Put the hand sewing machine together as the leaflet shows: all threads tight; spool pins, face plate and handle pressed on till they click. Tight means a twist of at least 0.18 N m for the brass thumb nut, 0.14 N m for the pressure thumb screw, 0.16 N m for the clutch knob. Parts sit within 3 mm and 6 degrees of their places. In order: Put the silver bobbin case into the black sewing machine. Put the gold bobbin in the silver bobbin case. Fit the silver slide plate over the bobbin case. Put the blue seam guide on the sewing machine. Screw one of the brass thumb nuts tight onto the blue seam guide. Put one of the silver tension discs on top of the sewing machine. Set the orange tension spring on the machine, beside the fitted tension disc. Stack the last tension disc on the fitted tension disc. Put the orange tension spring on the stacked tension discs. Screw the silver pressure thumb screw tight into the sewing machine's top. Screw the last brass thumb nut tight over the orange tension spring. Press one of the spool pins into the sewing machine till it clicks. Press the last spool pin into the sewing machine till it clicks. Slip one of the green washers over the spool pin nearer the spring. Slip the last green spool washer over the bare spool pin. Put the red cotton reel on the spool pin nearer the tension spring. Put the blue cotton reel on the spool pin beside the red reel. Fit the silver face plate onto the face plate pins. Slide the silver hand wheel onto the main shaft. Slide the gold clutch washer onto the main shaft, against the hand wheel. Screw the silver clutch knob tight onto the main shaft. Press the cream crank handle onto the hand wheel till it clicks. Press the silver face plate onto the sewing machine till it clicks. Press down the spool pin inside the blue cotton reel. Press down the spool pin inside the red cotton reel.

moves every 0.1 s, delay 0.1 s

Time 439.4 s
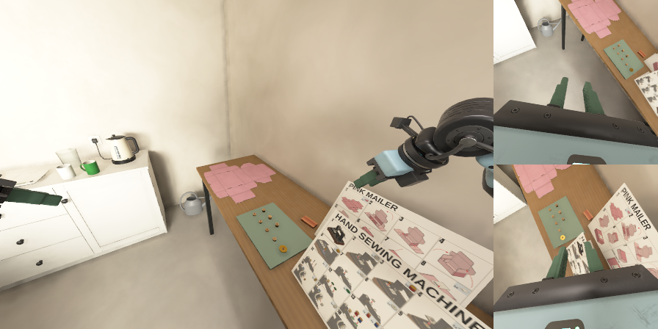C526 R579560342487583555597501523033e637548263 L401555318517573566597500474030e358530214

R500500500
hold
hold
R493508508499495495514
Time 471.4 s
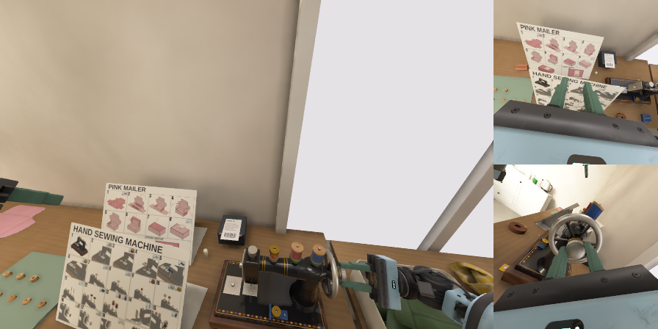C526 R565616316401499514510423563033e637591238 L401555319517573566597500474030e358530215

R500500500455500506500e505488506
R500500500448500507500
R500500500448500507500
R500500500447500507500
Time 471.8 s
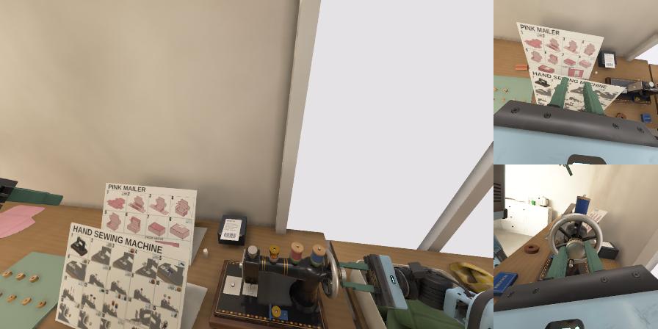C526 R565616316401499514514476596033e639586240 L401555319517573566597500474030e358530215

R500500500448500507500
R500500500448500507500
R500500500447500507500
R500500500447499507500e502490507
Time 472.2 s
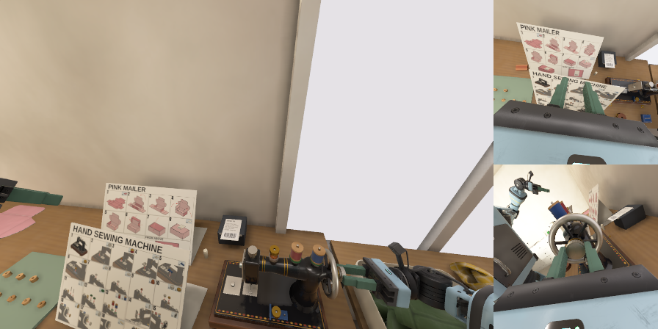C526 R565616316401500514512554584033e640583242 L401555319517573566597500474030e358530215

R500500500447499507500
R500500500447500507500
R500500500448500507500
R500500500448500507500
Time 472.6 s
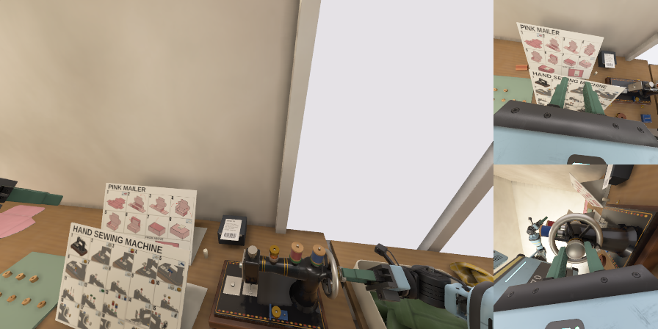C526 R565616316401500513503598519033e640580244 L401555319517573566597500474030e358530215

R500500500447500507500
R500501500448500507500
R500501500448500507500
R500501500447500507500
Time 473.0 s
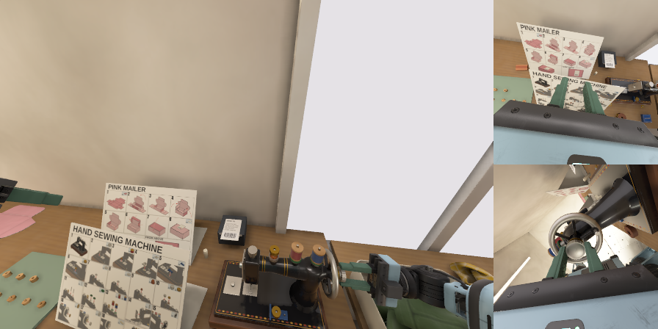C526 R565616316401500513492582443033e640578246 L401555319517573566597500474030e358530215

R501501500447500507500e501492506
R501501500447499507500
R501501500448500507500
R501501500447500506500
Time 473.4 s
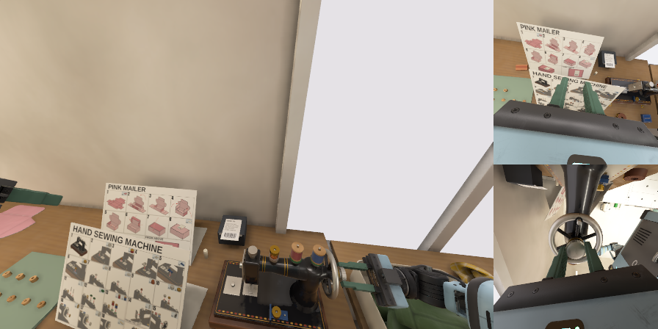C526 R565616316401499513487514402033e641575247 L401555319517573566597500474030e359530214

R501501500447499507500
R501501500448500507500
R501501500447500506500
R501501500447499507500
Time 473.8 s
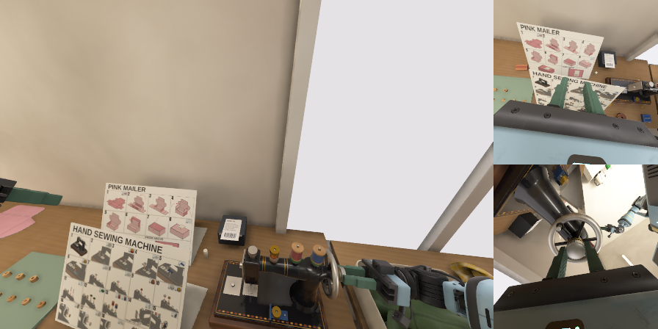C526 R565616316401498513491438422033e641573249 L401555319517573566597500474030e359530214

R501501500448500507500
R501501500448500507500e500492505
R501501500451500506510
R501501500470500504509
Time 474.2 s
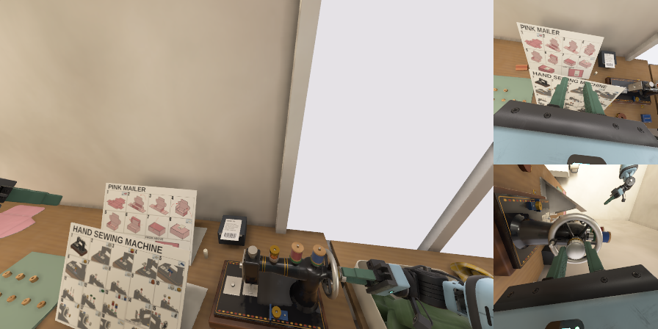C526 R565616316401498514500401490033e641571250 L401555319517573566597500474030e358530215

hold
R500499500498499500500
R499499500504499499500
R499500500523500497500
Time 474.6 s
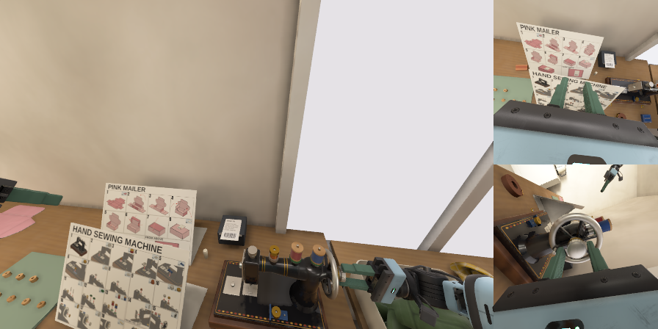C526 R565616316401499513502400507042e641571251 L401555319517573566597500474030e358530215

R500500500543500495500
R500500500552500493500
R500500500553500493500
R500500500553500493500
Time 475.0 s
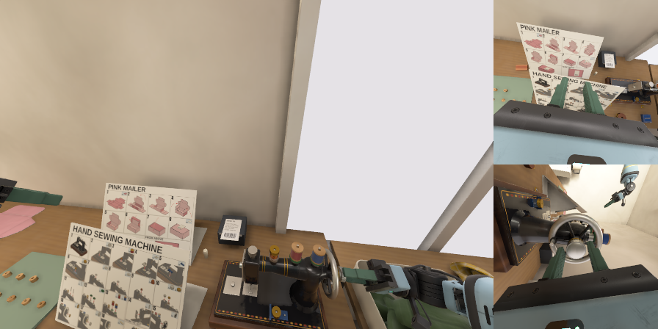C526 R565616316401498513495411455042e641572250 L401555319517573566597500474030e358530215

R500500500553500493500
R500501500554500493500
R500500500553500493500e500502499
R500500500553500493500
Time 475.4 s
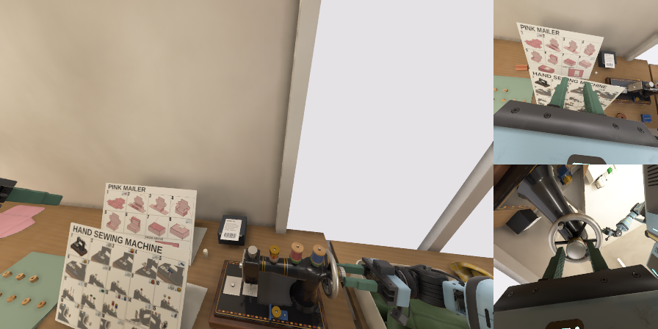C526 R565617316401499512488482402042e640575248 L401555319517573566597500474030e358530215

R500499500553500493500
R500500500553500493500
R500500500554500493500
R500500500554500493500
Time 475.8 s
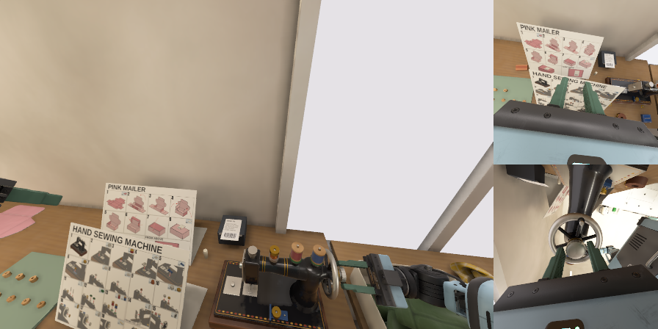C526 R565616316401500512490560420042e640577246 L401555319517573566597500474030e358530214

R500500500553500493500
R500500500553500493500
R500500500553500493500e499503498
R500500500554500493500
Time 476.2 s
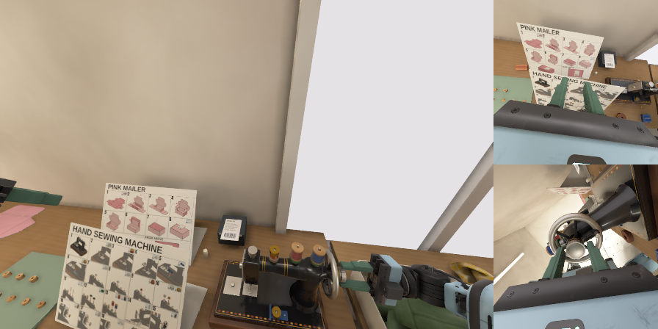C526 R565616316401500512499599490042e640579244 L401555319517573566597500474030e358530214

R500500501553500493500
R500501500553500493500
R500499500553500493500
R500500499553499493500
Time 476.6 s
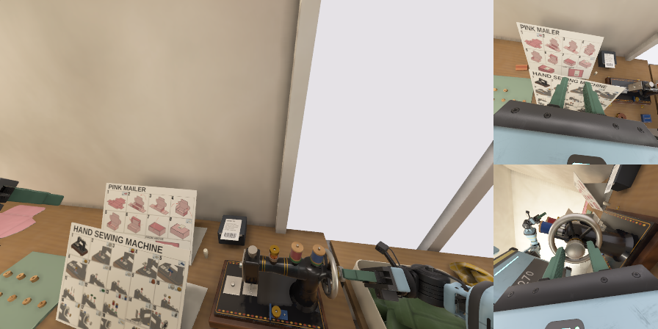C526 R565616316401501513509575565042e640583242 L401555319517573566597500474030e358531215

R500500500554499494500e498508497
R500500500553500494500
R500500500553500493500
R500500500554500493500
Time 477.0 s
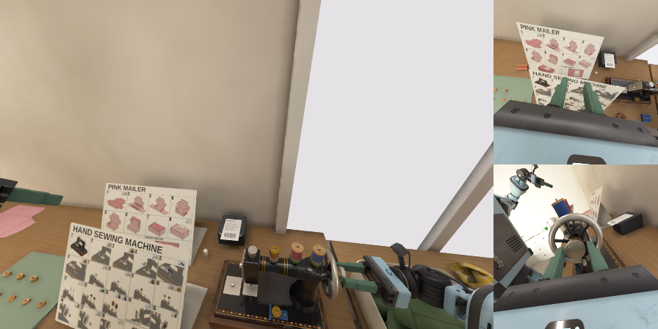C526 R565616316401500513513514598042e639585241 L401555319517573566597500474030e358530214

R499500500553500494500e497509496
R499500500553500493500
R500500500549500493488
R500500500531499496500
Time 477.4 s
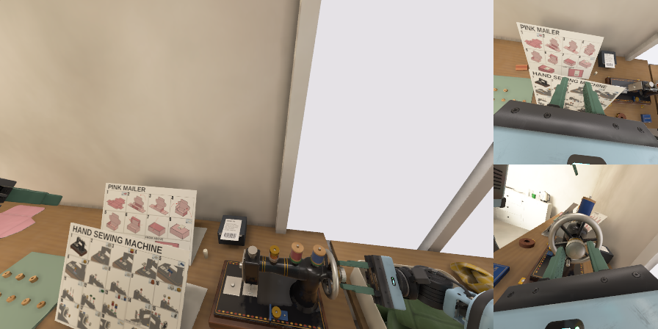C526 R565616316401500514510429570042e637590238 L401555318517573566597500474030e358530214

hold
R500500500501500500500
hold
R500500500500500500494
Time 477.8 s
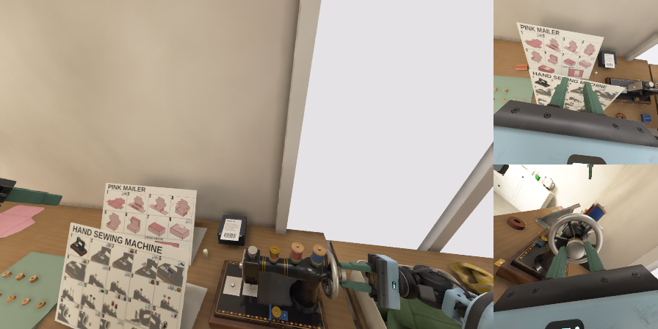C526 R565616316401500513508418556034e637591238 L401555318517573566597500474030e358530214

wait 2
R500500500477500503500
R500500500455500506500
R500500500448500507500e504487506
R500500500447500507500
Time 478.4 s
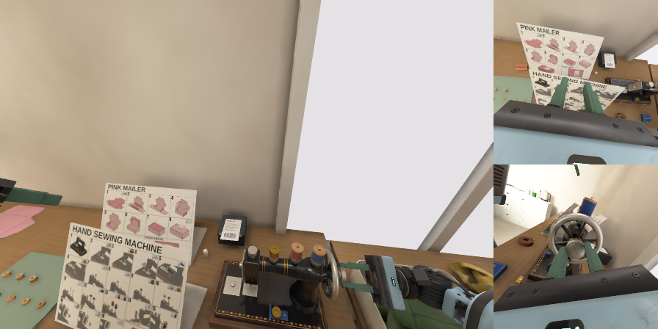C526 R565616316401499513513459590033e638588240 L401555319517573566597500474030e358530215

R500500500447500507500
R500500500447500507500
R500500500447500507500
R500500500447500507500
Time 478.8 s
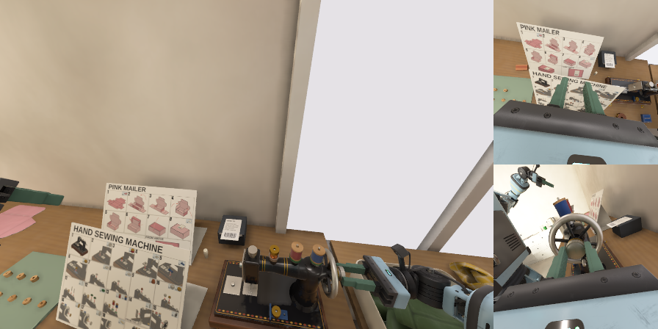C526 R565616316401499514512538591033e639584242 L401555319517573566597500474030e358531215

R500500500447500507500
R500500500447500507500e503491506
R500500500447500507500
R501500500447500507500
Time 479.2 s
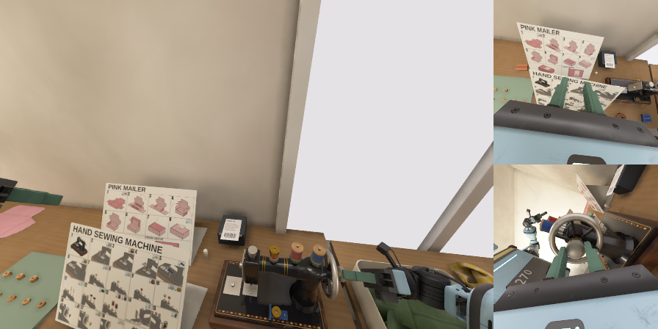C526 R565616316401499514505590544033e640581243 L401555319517573566597500474030e358530214

R501500500447500507500
R501500500447500507500
R501501500447500507500
R501501500447500507500
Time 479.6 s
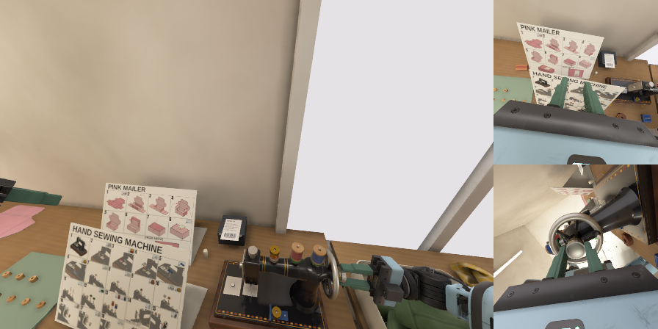C526 R565616316401499514494593465033e641579244 L401555318517573566597500474030e359530214

R501501500447500507500e500492506
R501501500446500507500
R501501500446500507500
R501501500447500507500
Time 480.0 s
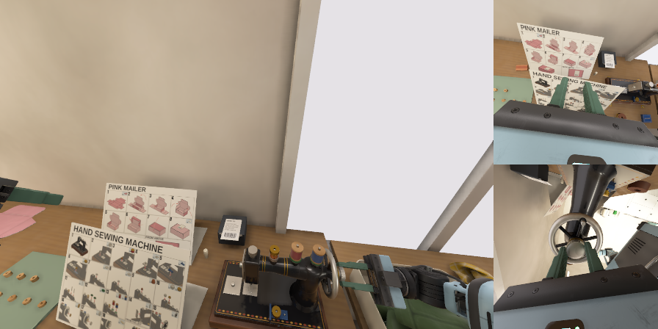C526 R565616316401500514487538408033e641576247 L401555319517573566597500474030e358531215

R501501500447500507500
R501501500447500507500
R501501500447500507500
R501501500446500507500
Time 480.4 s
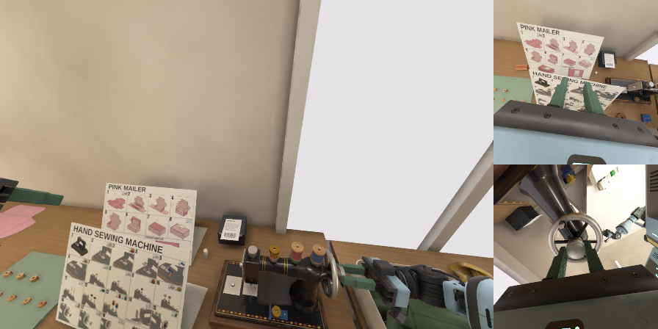C526 R565616316401500513489449415033e641574248 L401555319517573566597500474030e358531215

R501501500446500507500
R501501500447500507500e500493506
R501501500447500507500
R501501500451500506510
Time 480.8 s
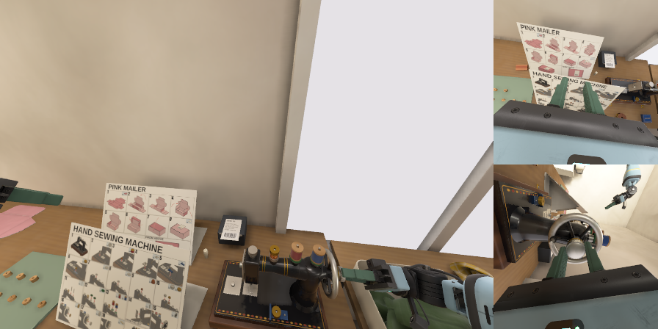C526 R565616316401499513498402479033e641571250 L401555319517573566597500474030e358530215

R501501500469500504509
hold
hold
R499499499504500499500
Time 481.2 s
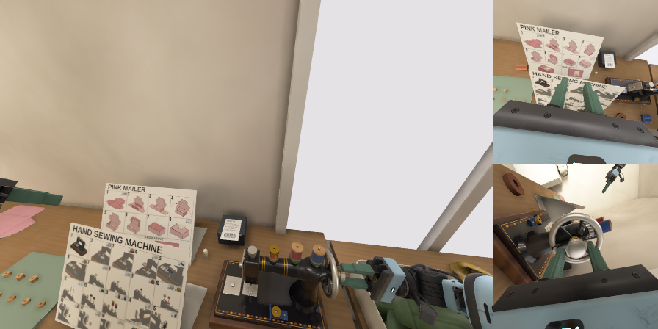C526 R565616316401499513501400506042e641571251 L401555319517573566597500474030e358530215

R499500499522500497500
R500500500542500494500
R500500501552500493500
R500500500553500493500
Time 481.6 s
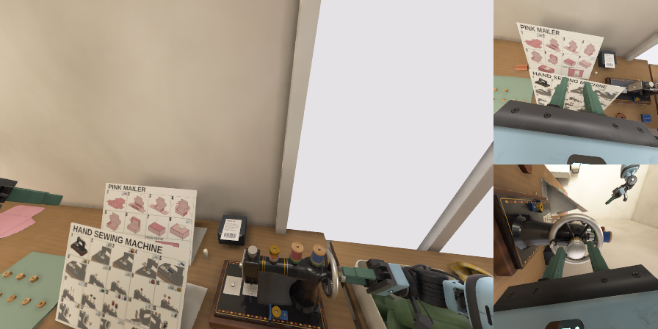C526 R565616316401500513494411454042e641572249 L401555319517573566597500474030e358530215

R500500500553500493500
R500500500554500493500e500502498
R500500500554500492500
R500500500554500492500
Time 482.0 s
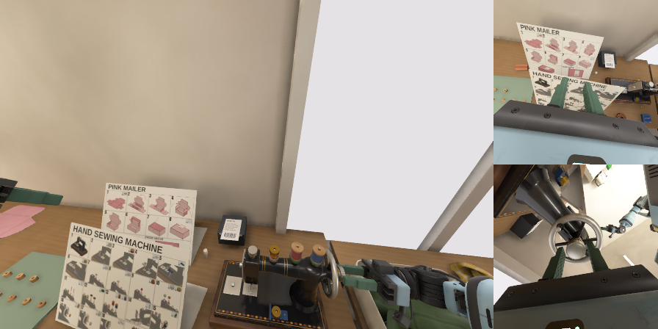C526 R565616316401500514487474404042e641574248 L401555319517573566597500474030e358530215

R500500500553500493500
R500500500553500493500
R500500500553500493500
R500500500553500493500
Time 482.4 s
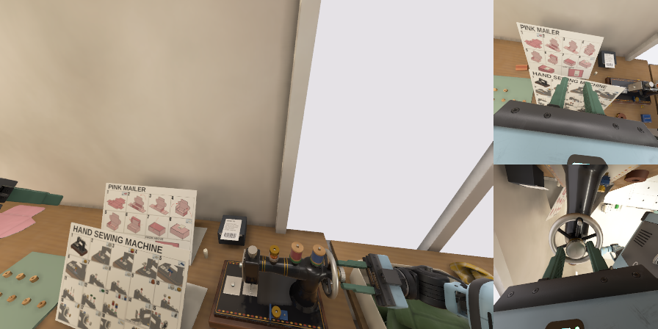C526 R565616316401499514488553416042e641577246 L401555319517573566597500474030e358530215

R500500500553500493500
R500500500553500492500e500503498
R500500500553500493500
R500500500554500493500
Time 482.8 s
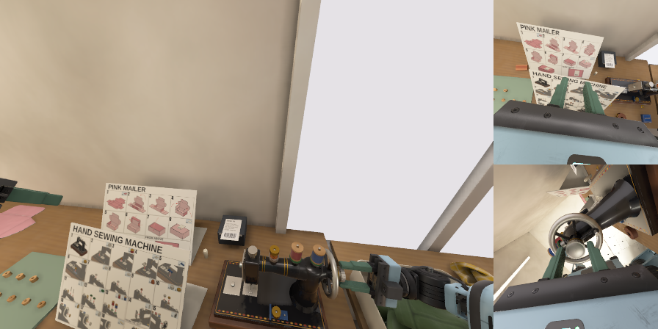C526 R565616316401499514497598482042e640579244 L401555319517573566597500474030e358530214

R500500500553500493500
R500500500553500493500
R500500500553500493500
R500500500554500493500e499504497
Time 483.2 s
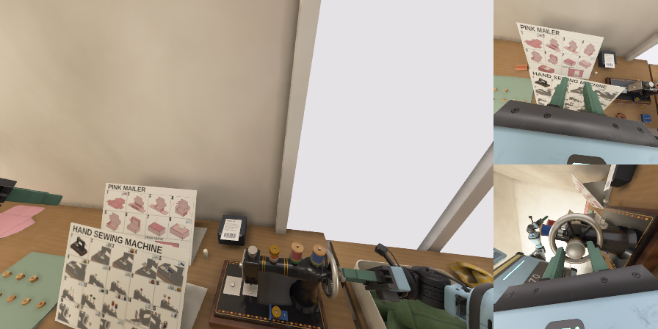C526 R565616316401499513506586550042e640582243 L401555319517573566597500474030e358530214

R499500500553500493500
R499500500553500493500
R500500500553500493500
R501500500553501493500
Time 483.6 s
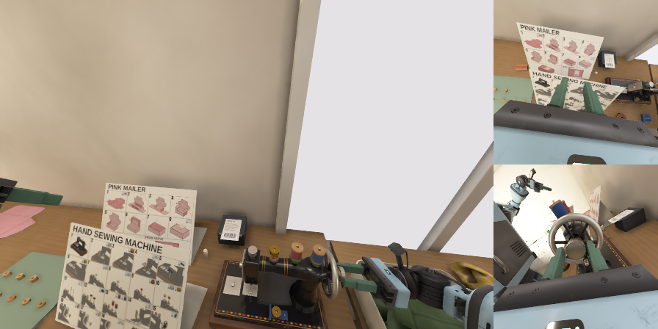C526 R565616316401499513513522597042e639584242 L401555319517573566597500474030e358530215

R500500500554501493500
R499500500553500493500e497508496
R500500500553500492500
R500500500549500493488
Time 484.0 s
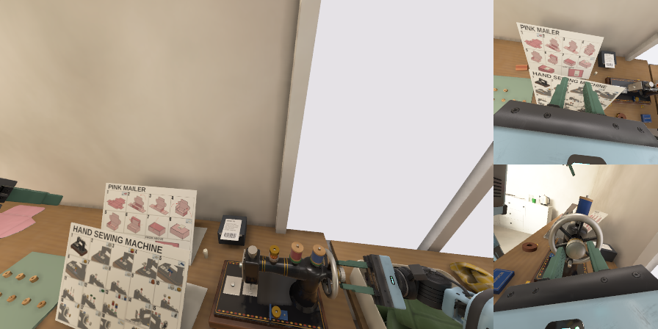C526 R565616316401499514512443581042e638589239 L401555319517573566597500474030e358530215

R499500500531500496500
R500500500
hold
R500500500500500500495
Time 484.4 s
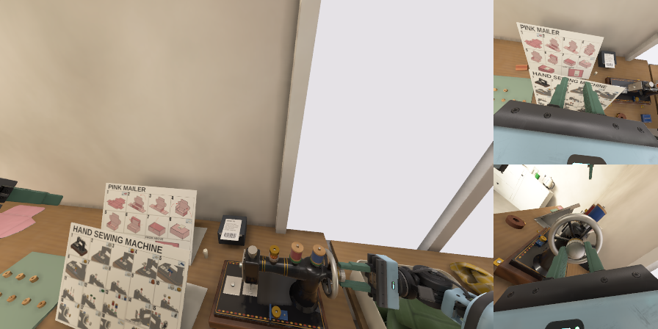C526 R565616316401499514508416554033e637591238 L401555319517573566597500474030e358530215

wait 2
R500500500477500503500
R500500500455500506500
R500500500448500507500
R500500500447500507500
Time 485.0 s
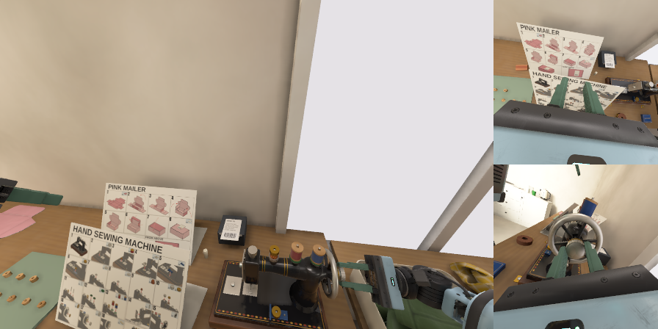C526 R565616316401499514512448585033e637590239 L401555319517573566597500474030e358530215

R500501500447500507500
R500501500447500507500
R500501500447500507500
R500501500447500507500
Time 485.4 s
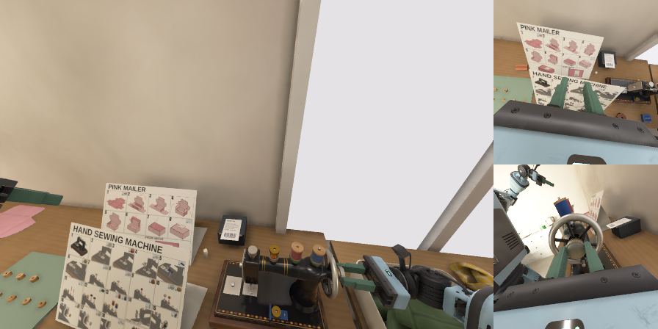C526 R565616316401499514513537592033e639585241 L401555319517573566597500474030e358530215

R500501500448500507500e503490506
R500501500448500507500
R500501500447500507500
R500501500447500507500
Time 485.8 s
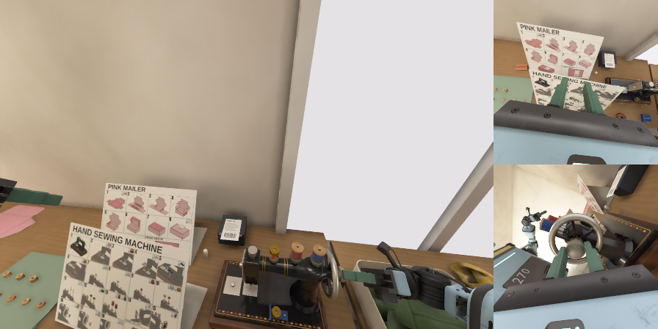C526 R565616316401499514505592538033e640581243 L401555319517573566597500474030e358530214

R500501500447500507500
R500501500447500507500
R501501500447500507500
R501501500447500507500
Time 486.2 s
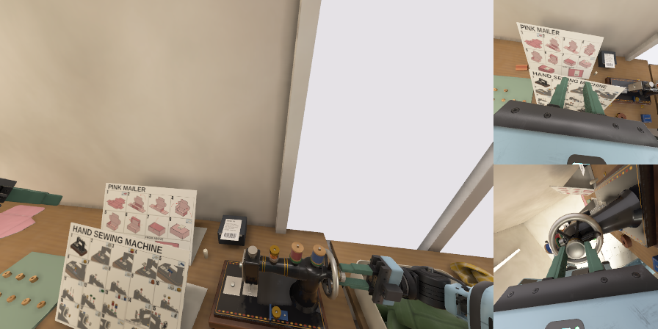C526 R565616316401500514494591459033e640579244 L401555319517573566597500474030e358530214

R501501500447500507500e501492506
R501501500451500506510
R501501500469500504509
hold
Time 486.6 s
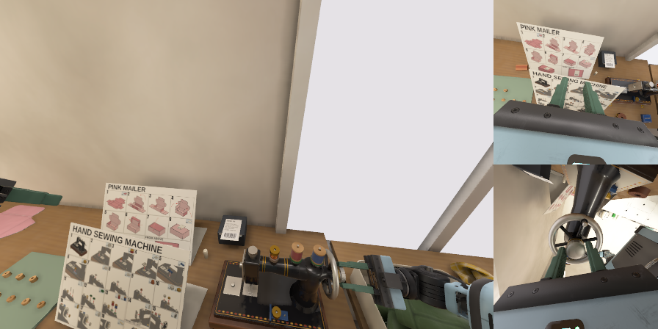C526 R565616316401500514488545412042e641576246 L401555318517573566597500474030e358530214

hold
R499500500504499499500
R499500500523499497500
R500500500543500494500
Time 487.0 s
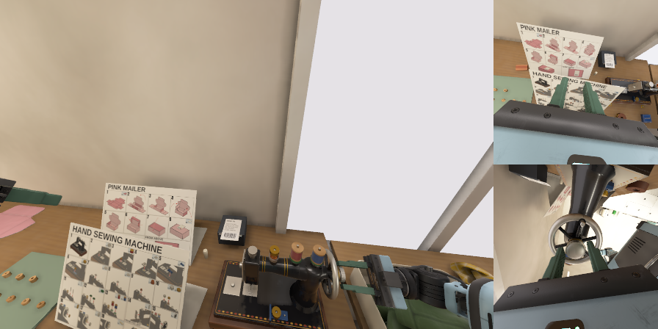C526 R565616316401500513489557419042e641577246 L401555318517573566597500474030e358530214

R500500500551500493500
R500500500552500493500
R500501500553500493500
R500500500552500493500
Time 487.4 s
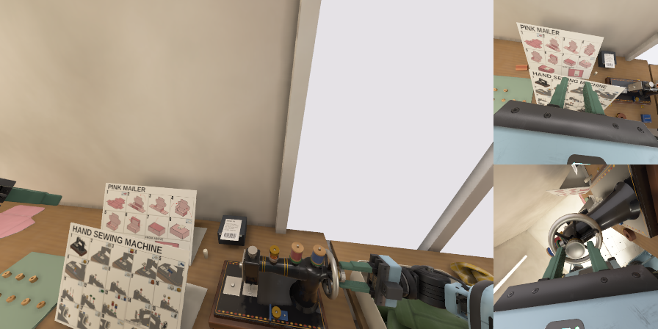C526 R565616316401500513498599484042e640580244 L401555318517573566597500474030e358530214

R500500500553500493500e499504498
R500500500552500493500
R500500500553499493500
R499500500552499493500
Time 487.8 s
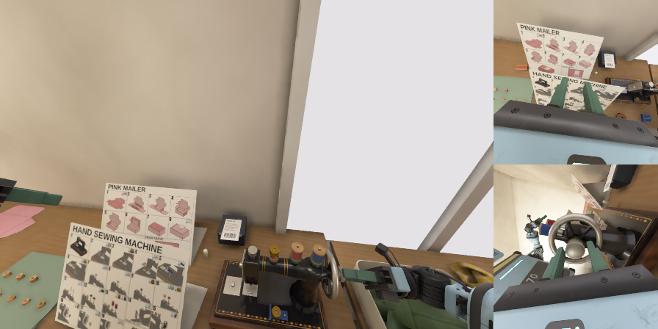C526 R565616316401500513508579560042e640582242 L401555319517573566597500474030e358530214

R500500500553500493500
R500500500553500493500
R500500500553500493500e498506497
R500500500552500493500
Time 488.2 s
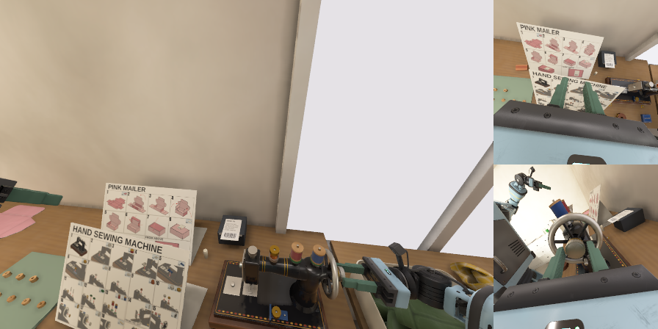C526 R565616316401500514513520597042e639585241 L401555319517573566597500474030e358530215

R500500500552500493500
R499500499553499493500
R500499500553499493500
R500500500549500494488
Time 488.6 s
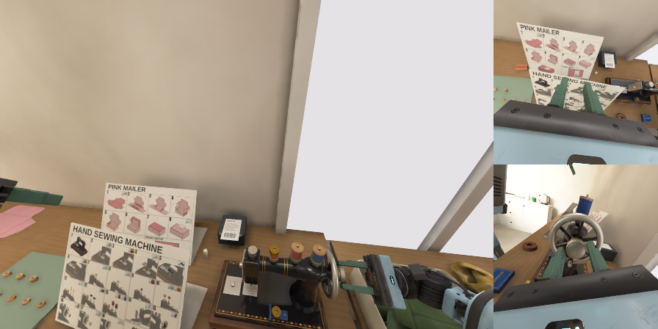C526 R565616316401500513510435575042e637591238 L401555319517573566597500474030e358530215

R500501500530500496500e498505498
hold
R500500500501500500500
hold
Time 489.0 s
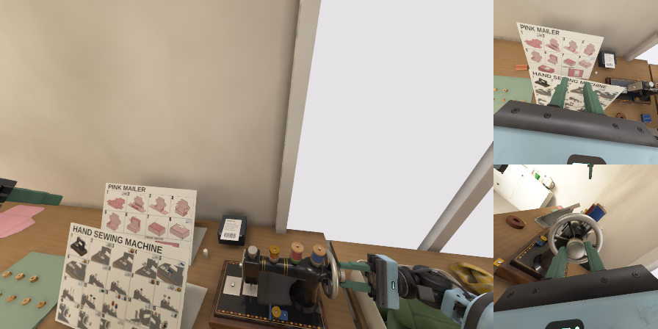C526 R565616316401499514508417555035e636592237 L401555319517573566597500474030e358530214

R500500500500500500493
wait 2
R500500500478500503500
R500500500455500506500
R500500500447500507500
R500500500448500507500
